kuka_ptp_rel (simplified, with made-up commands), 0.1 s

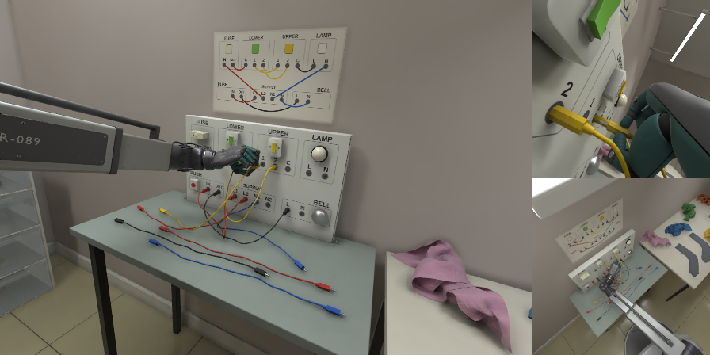R joints -23 75 139 -97 -73 119, 766 82 991, 65 -53 -55, 24 -54 80, 0, tips 18 36 104, 19 58 103, 7 33 70, -8 29 65, -17 31 57. Torso joints 667. Base. Camera 239 -446 1191, 70 65 -29, 70 -71 8

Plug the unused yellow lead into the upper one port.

PTP_REL {A1 0.08, A2 0.04, A3 1.7, A4 -0.06, A5 0.55, A6 -0.63}
GRIP(0.2)
